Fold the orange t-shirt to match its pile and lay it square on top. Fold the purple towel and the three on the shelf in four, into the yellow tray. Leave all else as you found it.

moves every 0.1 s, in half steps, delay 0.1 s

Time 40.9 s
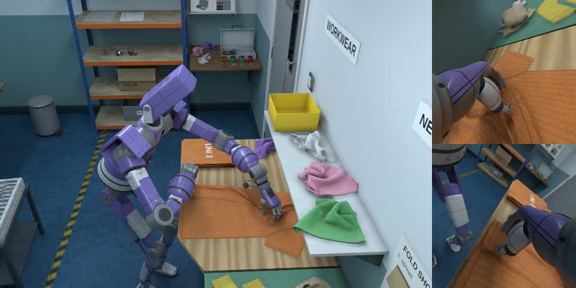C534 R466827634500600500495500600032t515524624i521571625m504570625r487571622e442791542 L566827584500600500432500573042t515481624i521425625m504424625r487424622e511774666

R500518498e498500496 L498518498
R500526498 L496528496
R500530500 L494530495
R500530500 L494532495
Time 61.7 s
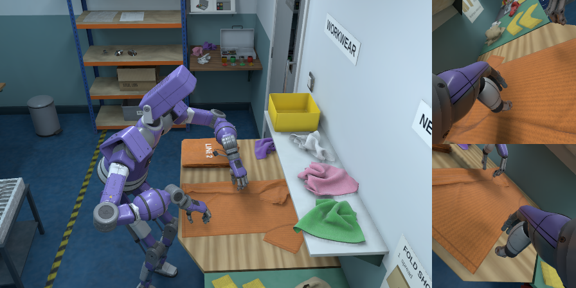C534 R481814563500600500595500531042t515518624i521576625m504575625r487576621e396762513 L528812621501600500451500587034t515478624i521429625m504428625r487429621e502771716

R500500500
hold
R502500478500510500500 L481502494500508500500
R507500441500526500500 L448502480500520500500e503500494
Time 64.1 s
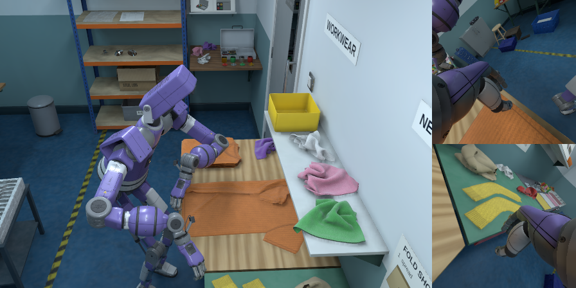C534 R482817495500600500564500423042t515518624i521576625m504575625r487576621e391755512 L455816589501600501545499589034t515478624i521429625m504428625r487429621e505786673

R497504468500520498500 L454504480498516500500
R495502468500520500500 L456502480500516500500
R496504472500520500500 L458504480500514500500
R498504474500520500500 L460504481500514500500
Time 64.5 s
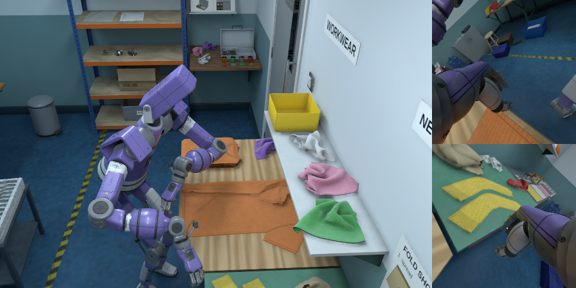C534 R481818488500600501552501414042t515518624i521576625m504575625r487576621e393756512 L446817585500600500555499584034t515478624i521429625m504428625r487429621e502787664

R498504476498518500500 L462504483500514500500
R496502476498516500500 L467502485500514500500
R496502478500516500500 L467502485500512500500
R496502480500516500500 L469502485500512502500
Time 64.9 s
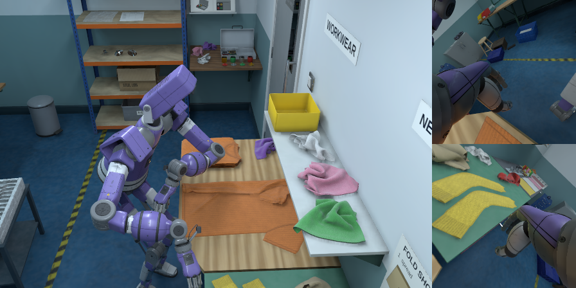C534 R481818484500600500542500409042t515518624i521576625m504575625r487576621e395759513 L439817582501600500562499578034t515478624i521429625m504428625r487429621e499788656

R496502482500514500500 L471502488500512502500
R497502484498514500500 L473502488498510500500
R499502486500514500500 L475502488498510500500
R499502488500512500500 L477502490500508500500
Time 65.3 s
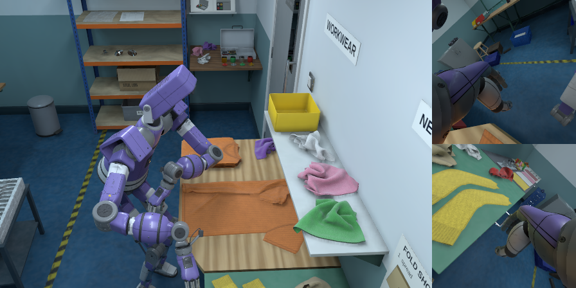C534 R480819480500600500530500405042t515518624i521576625m504575625r487576621e397760513 L432818579500600500569500572034t515478624i521429625m504428625r487429621e497788650

R497502488500510500500 L479502492500508500500
R497502490500510500500 L479502492500508500500
R497502492500508500500 L485502493500506500500
L494500497
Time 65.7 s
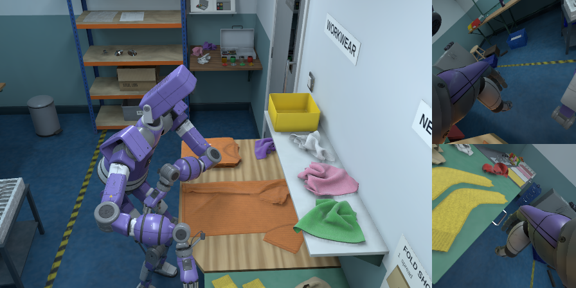C534 R479819477500600500523500403042t515518624i521576625m504575625r487576621e399761513 L427818577500600500573500568034t515478624i521429625m504428625r487429621e494788646

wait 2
L500500500
E491500
E467500
E434500
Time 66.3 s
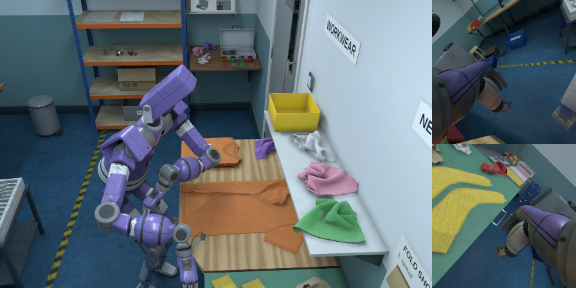C534 R479819477500600500522500402042t515518624i521576625m504575625r487576621e399762513 L427818577500600500573500568034t515478624i521429625m504428625r487429621e494788645

E405500
E391500
E397500
E423500
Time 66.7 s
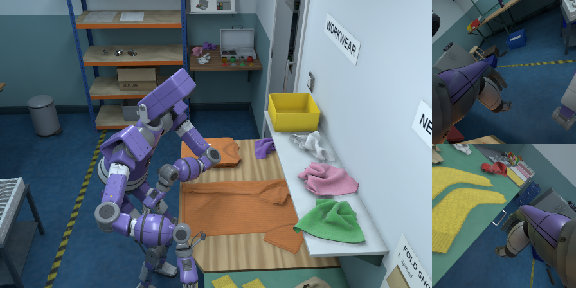C534 R479819477500600500522500402042t515518624i521576625m504575625r487576621e399762513 L427818577500600500573500568034t515478624i521429625m504428625r487429621e494788645

hold
hold
hold
hold
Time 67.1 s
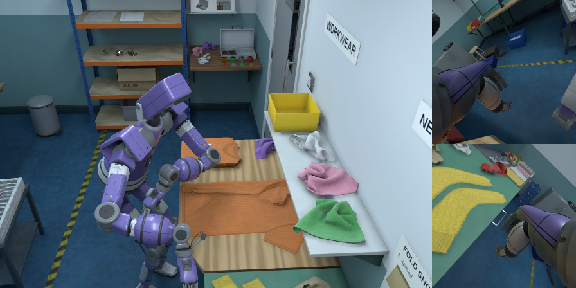C534 R479819477500600500522500402042t515518624i521576625m504575625r487576621e399762513 L427818577500600500573500568034t515478624i521429625m504428625r487429621e494788645

hold
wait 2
B500499502
B500497510
B500493521
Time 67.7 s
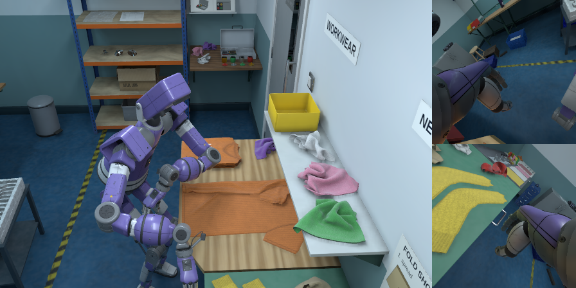C534 R479819477500600500522500402042t515518624i521576625m504575625r487576621e399762513 L427818577500600500573500568034t515478624i521429625m504428625r487429621e494788645

B500488532
B500484542
B501481552
B502478561
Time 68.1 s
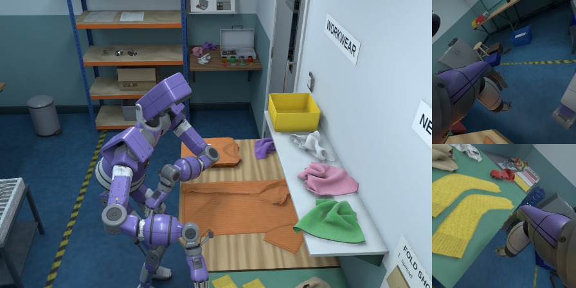C534 R491819480500600500530500405042t515518624i521576625m504575625r487576621e408762509 L431818574500600500567500574034t515478624i521429625m504428625r487429621e491788648

B502476568
B502474573
B502472578
B502471581
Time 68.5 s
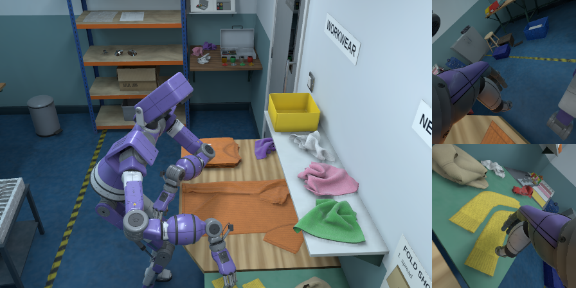C534 R518819489500600500548500412042t515518624i521576625m504575625r487576621e430762502 L440818570500600500552500585034t515478624i521429625m504428625r487429621e485788655

B502471582
B502470584
B502471580
B502473576
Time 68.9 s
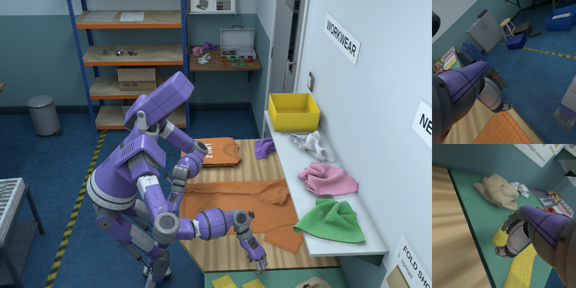C534 R547819508500600500567500426042t515518624i521576625m504575625r487576621e459762499 L452818568500600500530500595034t515478624i521429625m504428625r487429621e476788661

B502474573
B502476568
B502478561
B501482550
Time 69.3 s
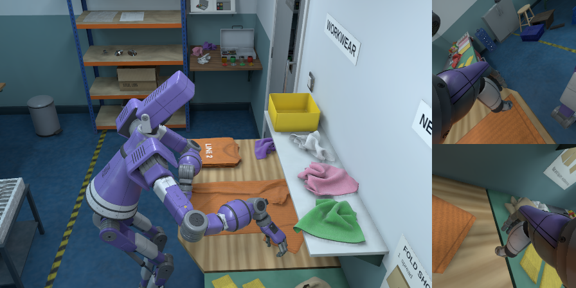C534 R568819529500600500581500442042t515518624i521576625m504575625r487576621e484762503 L463818569500600500509500600034t515478624i521429625m504428625r487429621e467788664

B500485541
B500489530
B500493519
B500497508
